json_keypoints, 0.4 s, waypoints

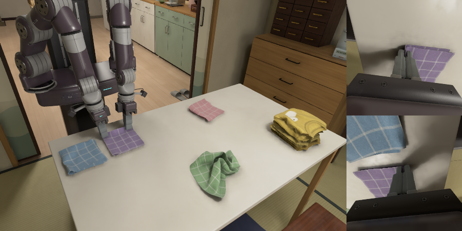R 337 -23 804, 11 10 -99, -99 0 -11, 4. L 336 85 804, 13 -8 -99, 99 1 13, 5. Base. Camera 1127 -213 1420, -69 47 -56, 54 84 4
{"right": {"points": [324.0, -35.1, 923.1, 349.4, -22.8, 805.8, 325.1, -22.8, 803.1]}, "left": {"points": [320.2, 94.7, 922.6, 348.1, 84.8, 805.6, 323.2, 84.6, 802.4]}, "base": [0.0, 0.0, 0.000]}

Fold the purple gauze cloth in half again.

{"right": {"points": [324.3, -35.1, 922.5, 350.4, -22.9, 805.3, 324.4, -22.9, 802.4]}, "left": {"points": [320.3, 95.2, 922.0, 345.5, 85.2, 804.7, 325.7, 85.1, 802.1]}}
